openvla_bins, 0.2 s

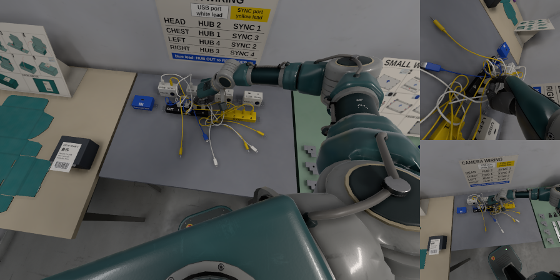R 0 -174 806, 20 15 97, -98 -5 21, 0, tips 33 78 94, 29 110 122, 5 40 64, -10 37 59, -22 37 55. Base. Head -18 65. Camera 741, 0 -41 -91

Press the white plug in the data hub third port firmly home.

129 128 128 128 128 128 0 128 128 128 128 128 128 128 128 128 128 128 128 128 128 128 128 128 128 128 128
